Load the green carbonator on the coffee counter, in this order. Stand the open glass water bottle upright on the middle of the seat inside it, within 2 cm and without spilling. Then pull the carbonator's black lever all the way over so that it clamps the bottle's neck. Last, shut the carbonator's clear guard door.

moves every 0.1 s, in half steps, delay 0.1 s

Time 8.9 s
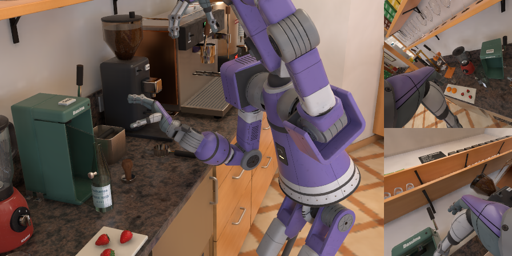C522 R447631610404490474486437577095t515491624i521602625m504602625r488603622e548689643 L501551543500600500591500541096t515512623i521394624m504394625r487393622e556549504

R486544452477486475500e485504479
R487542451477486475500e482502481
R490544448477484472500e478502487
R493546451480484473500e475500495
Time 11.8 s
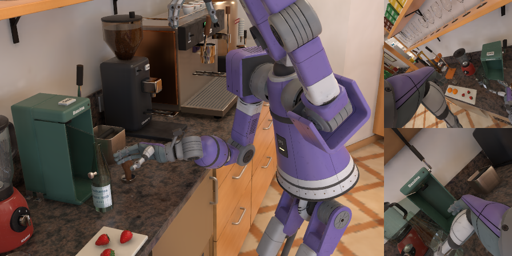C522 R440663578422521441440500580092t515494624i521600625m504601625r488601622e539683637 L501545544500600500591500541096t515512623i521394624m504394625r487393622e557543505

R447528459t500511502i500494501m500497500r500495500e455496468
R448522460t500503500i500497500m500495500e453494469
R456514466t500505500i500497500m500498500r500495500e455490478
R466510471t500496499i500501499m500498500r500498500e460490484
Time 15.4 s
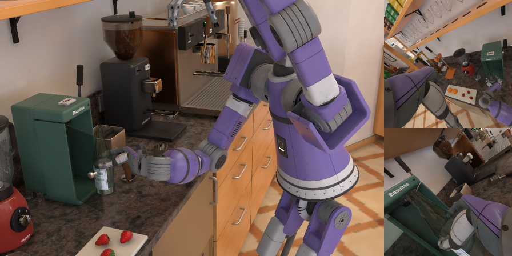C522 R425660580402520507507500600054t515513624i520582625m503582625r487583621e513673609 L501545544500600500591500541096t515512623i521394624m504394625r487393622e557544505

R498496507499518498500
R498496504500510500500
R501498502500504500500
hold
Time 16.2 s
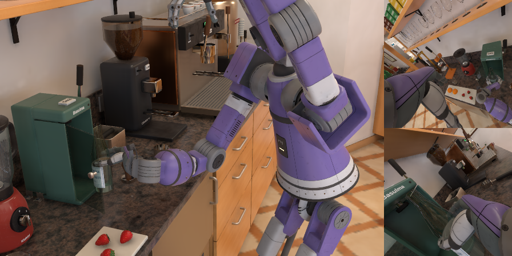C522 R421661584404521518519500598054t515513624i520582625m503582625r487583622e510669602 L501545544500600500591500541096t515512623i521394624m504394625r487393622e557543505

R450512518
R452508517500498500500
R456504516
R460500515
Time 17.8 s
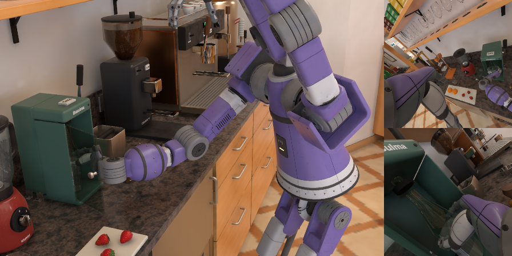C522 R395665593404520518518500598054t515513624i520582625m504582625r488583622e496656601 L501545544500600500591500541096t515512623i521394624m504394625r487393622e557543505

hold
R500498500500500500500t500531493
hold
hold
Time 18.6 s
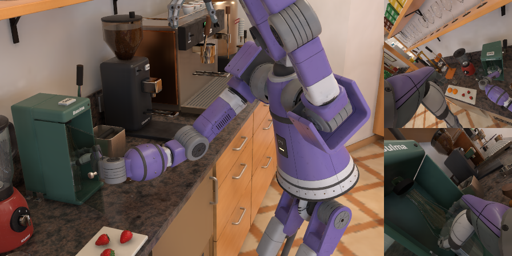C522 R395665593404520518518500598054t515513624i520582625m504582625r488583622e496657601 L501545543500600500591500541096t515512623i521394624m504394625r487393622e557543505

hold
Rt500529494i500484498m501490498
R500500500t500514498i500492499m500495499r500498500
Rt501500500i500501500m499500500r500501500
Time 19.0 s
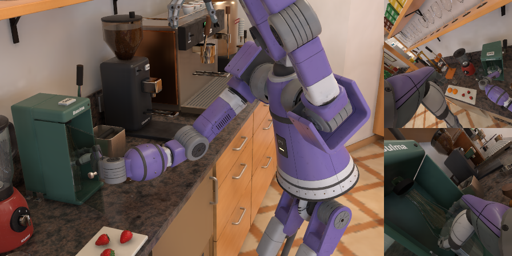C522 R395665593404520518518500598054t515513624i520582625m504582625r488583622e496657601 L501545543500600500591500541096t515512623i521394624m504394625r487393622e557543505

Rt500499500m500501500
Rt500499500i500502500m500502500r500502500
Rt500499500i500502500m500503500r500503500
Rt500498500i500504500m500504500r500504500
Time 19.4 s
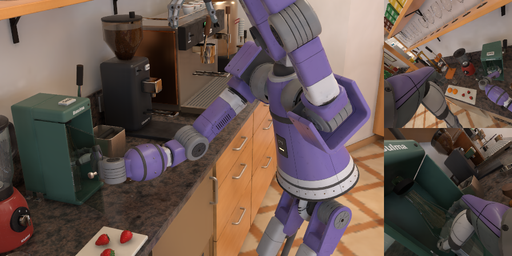C522 R395665593404520518518500598060t515509624i520584625m503584625r488585622e496657601 L501545543500600500591500541096t515512623i521394624m504394625r487393622e557543505

Rt501495500i500505500m500505500r500505500
Ri500503500m500502500r500502500
Rt500498500
Ri501500500
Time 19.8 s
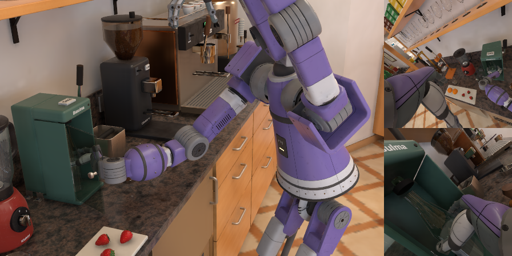C522 R395665593404520518518500598068t515505624i521588625m503588625r488589622e496657601 L501545544500600500591500541096t515512623i521394624m504394625r487393622e557543505

Rt499501500
Rt500501500
hold
Rm501500500
hold
R513500497
R532502489
R550502482
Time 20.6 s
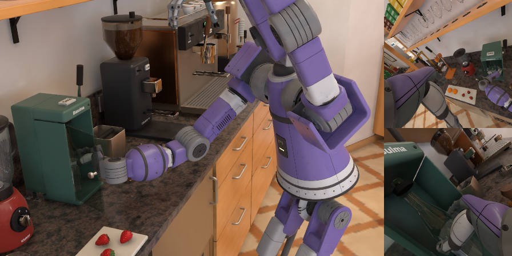C522 R398666592404521517518500598067t515505624i521588625m504588625r488589622e498659602 L501545544500600500591500541096t515512623i521394624m504394625r487393622e557543505

R560498478
R570492475
R586486469t500501500i500499500m500499500r500499500
R586472475505498493500e539530506
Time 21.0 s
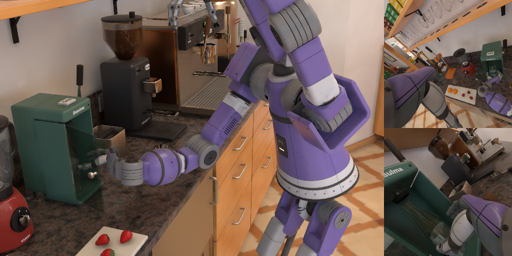C522 R414664586404521517518500598067t515505624i521588625m504588625r488588622e508667602 L501545544500600500591500541096t515512623i521394624m504394625r487393622e557543505

R574454485514496486500
R550444497520492478500t500502500i500499500m500499500r500499500
R526442509523490475500
R511438517525490474500t500504500i500498500r500498500
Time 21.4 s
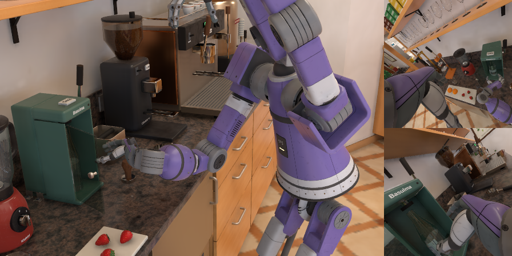C522 R426653585407533515511485598064t515507624i521586625m504587625r488587622e512671605 L501545543500600500591500541096t515512623i521394624m504394625r487393622e557543505

R507440518523490475500t500508500i500495500m500498500r500497500e476490515
R507440518523490475500t500503500i500498500m500499500r500498500e472486513
R507440518525490474500e471484509
R506442516524490472500i500501500m500498500r500499500e470480504
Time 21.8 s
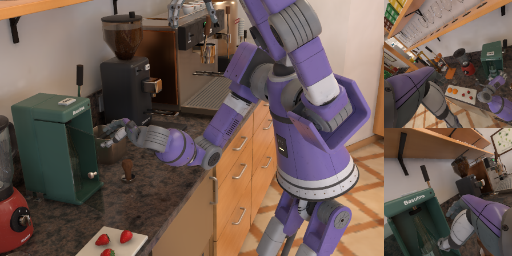C522 R427642588413547515500469595057t515512624i521583625m504585625r488585622e508669607 L501545544500600500591500541096t515512623i521394624m504394625r487393622e557543505

R506440516522490474500i500499500m500499500
R506442516523490475500t500502500r500498500
R506442516525490474500t500501500i500499500m500499500r500499500
R506442516524488472500t500502500i500499500r500498500
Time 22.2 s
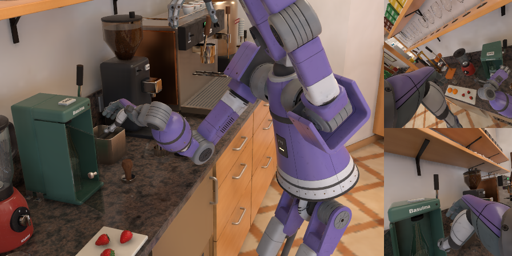C522 R429630592423561518485455588057t515512624i521583625m504584625r488584622e501664608 L501545544500600500591500541096t515512623i521394624m504394625r487393622e557543505

R506442516522488474500t500506500i500496500m500498500r500497500e478472480
R503438519522490474500t500501500i500499500m499500500
R500438518522490474500t500505500i500497500m500498500r500498500
R491434521522488474500t500499500i500499500m500497500e466450484
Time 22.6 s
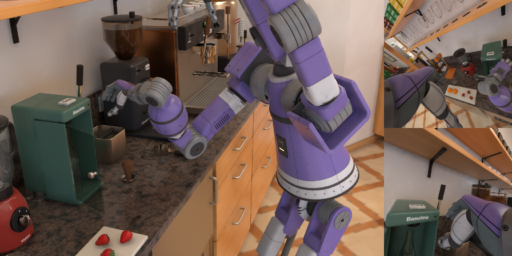C522 R431617596435572523468446578052t515515624i521581625m504583625r488581622e495657605 L501545543500600500591500541096t515512623i521394624m504394625r487393622e557544505

R485432523521486472500t500502500i500498500m500499500r500498500e464442486
R474430525517484470500t500507500i500495500m500498500e456430495
R460424531514484470500t500501500i500499500m500499500r500498500
R446422535511484473500t500505500i500497500m500497500
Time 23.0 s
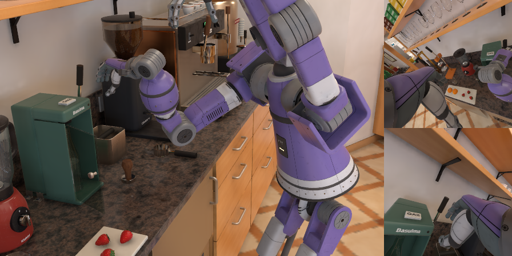C522 R425600602451583528445446564044t515520624i521577625m504580625r488579622e483639603 L501545543500600500591500541096t515512623i521394624m504394625r487393622e557544505

R436424536505486475500t500496500i500501500m500497500
R429442534502486477500t500497500
R429466534502486480500
R444504526503490487500
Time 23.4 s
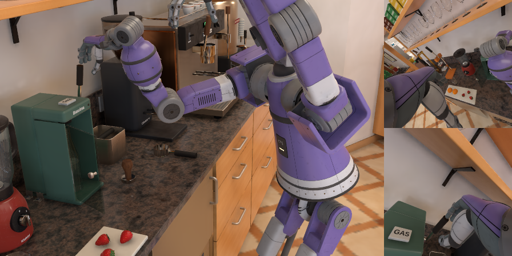C522 R412588610465590526429456556046t515517624i521577625m504578625r488578622e477620604 L501545543500600500591500541096t515512623i521394624m504394625r487393622e557543505

R466538516
R483554504500500500500
R490544501
R494526502
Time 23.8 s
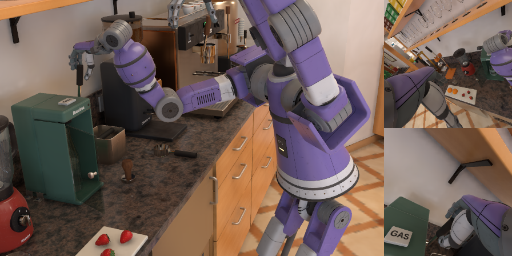C522 R406596612466591526428458555046t515516624i521577625m504578625r488578622e477625606 L501545543500600500591500541096t515512623i521394624m504394625r487393622e557544505

R498512501
hold
hold
R502502499501500502500
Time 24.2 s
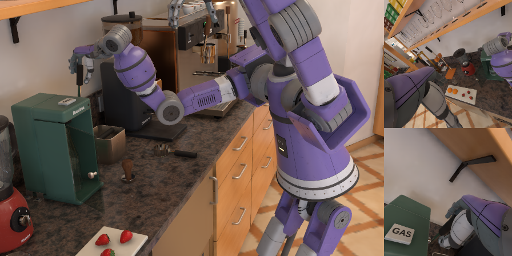C522 R406598612466591526428458555046t515516624i521577625m504578625r488578622e478626606 L501545544500600500591500541096t515512623i521394624m504394625r487393622e557543505

R518506493505500509500
R537512488511500517500e513550512
R548520483516500523500
R550526482520500527500m500496499
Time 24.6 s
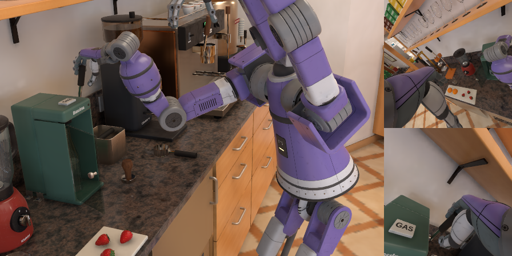C522 R412600610456584532433445551048t515516624i521578625m504581626r488578622e481636609 L501545544500600500591500541096t515512623i521394624m504394625r487393622e557543505

R547532481522500529500
R544538484522502529500i500499500m500495499
R538544486522502529500
R534548487522500529500
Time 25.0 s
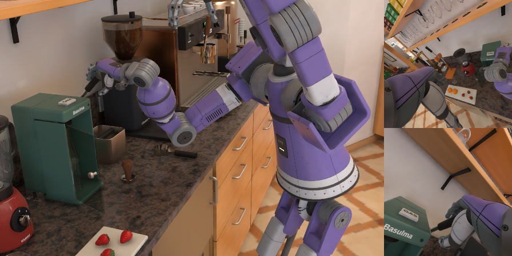C522 R420606607441568544446427541046t515516624i521578625m504577625r488578622e486649613 L501545544500600500591500541096t515512623i521394624m504394625r487393622e557543505

R528550490520500527500
R522550492519500526500
R515546496518500521500
R509540498514500517500m500501500
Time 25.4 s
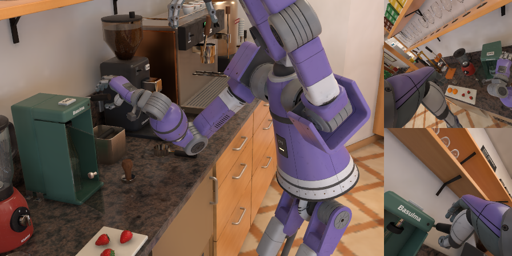C522 R426616605429547553463412528045t515516624i521577625m504575625r488578622e496662623 L501545543500600500591500541096t515512623i521394624m504394625r487393622e557543505

R506534500510502515500m500502500
R504530499509502514500e513510528
R502518499506500508500
hold
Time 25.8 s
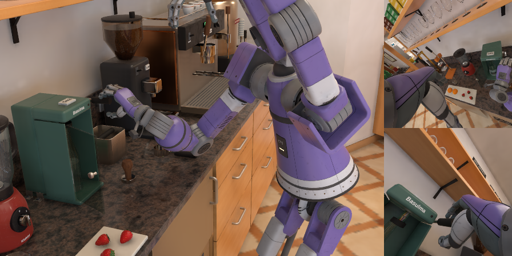C522 R427623605425534557473406521047t515516624i521579626m504579625r488578622e501666631 L501545544500600500591500541096t515512623i521394624m504394625r487393622e557543505

Rm500498500
Ri499498500
R503502500i499497500m500497500
R519498495497500497500
R537490485496500495500
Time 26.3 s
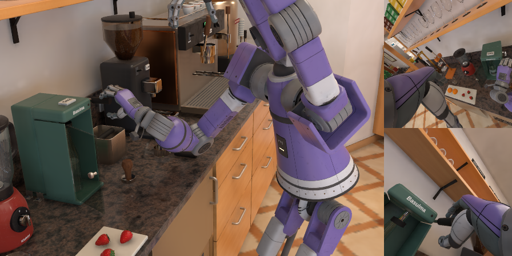C522 R428623605425534556473406520048t515516624i521580626m504579626r488578622e501667632 L501545543500600500591500541096t515512623i521394624m504394625r487393622e557543505

R547482463494502492500i500495499
R545478441491502489500m500497499
R523476418490502485500i501500500m500499500
R499478402489504483500i500502500m500501500e480460386
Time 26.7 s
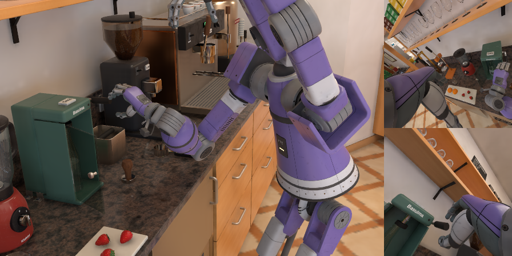C522 R437619595427542555467409526044t515516624i521575625m504576625r488578622e502667622 L501545544500600500591500541096t515512623i521394624m504394625r487393622e557543505

R488478395489504483500
R488478395487504485500i500501500e481434396
R485480395487502485500e472418417
R478482399488500486500e466406432
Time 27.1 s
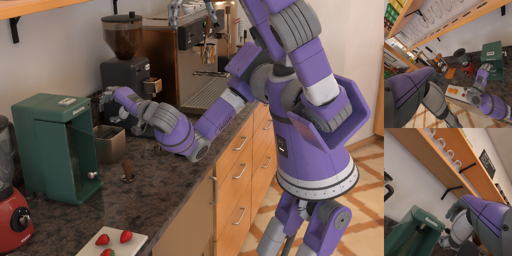C522 R434614569436556552457417536046t515516624i521577625m504577625r488578622e496651593 L501545543500600500591500541096t515512623i521394624m504394625r487393622e557543505

R460488406492500491500e472402442
R445496413495500494500e482404447
R437510422e492412450
R438530432e504422452
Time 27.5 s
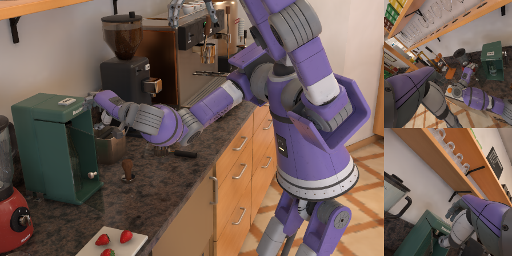C522 R423614550440561551453421539046t515516624i521577625m504577625r488578622e492630581 L501545543500600500591500541096t515512623i521394624m504394625r487393622e557544505

R453558456e508454469
R475586482e506496492
R486600499e501520507
R494590505e497522513
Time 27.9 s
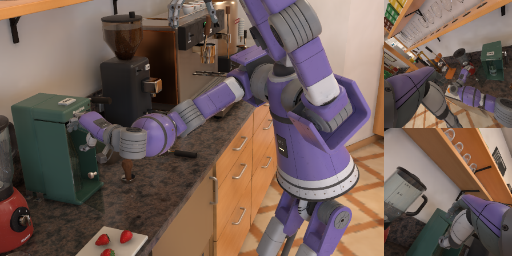C522 R416630544439561551453421539046t515516624i521577625m504577625r488578622e493626576 L501545544500600500591500541096t515512623i521394624m504394625r487393622e557543505

R498570507e498516510
R501548504e501514504
R501526502
R500510500
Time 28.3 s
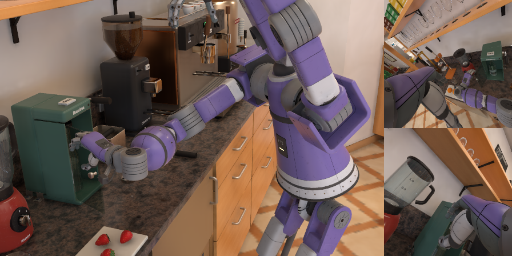C522 R416642545439561550453421539046t515516624i521577625m504577625r488578622e493629578 L501545544500600500591500541096t515512623i521394624m504394625r487393622e557543505

hold
hold
R514500514
R529500528500498500500
R535502539502494499500e479558568
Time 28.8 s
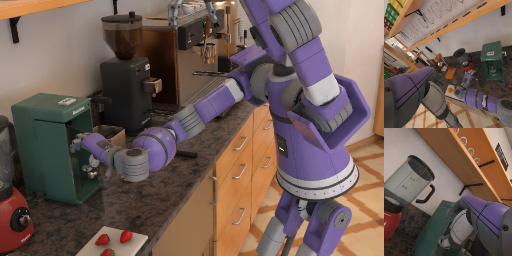C522 R419642547439562550453421539046t515516624i521577625m504577625r488578622e490633584 L501545543500600500591500541096t515512623i521394624m504394625r487393622e557543505

R537500544502494499500e496574564
R535500551500494500500e507574562
R529500556501494502500e507562562
R521498559501494502500e507550562
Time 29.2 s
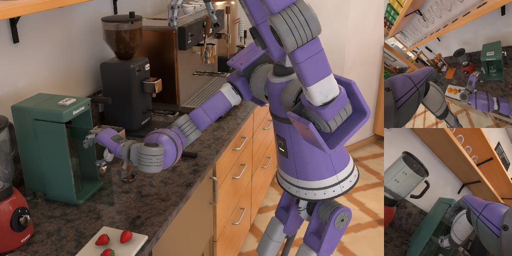C522 R426641556437562546450422537046t515516624i521577625m504577625r488578622e491647598 L501545543500600500591500541096t515512623i521394624m504394625r487393622e557543505

R513502559500494500500e512550558
R505500559500494500500e517546551
R499500558501494502500e515538552
R494500555501494502500e513530549
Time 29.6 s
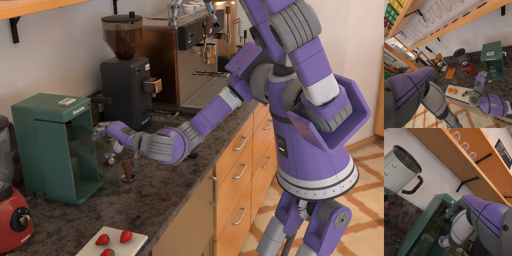C522 R429642569434562543448422534046t515516624i521577625m504577625r488578622e494657610 L501545544500600500591500541096t515512623i521394624m504394625r487393622e557543505

R487500553500494500500e515526542
R482502544500496500500e517524533
R480500538501496502500e516522526
R479500531501496502500e517520517
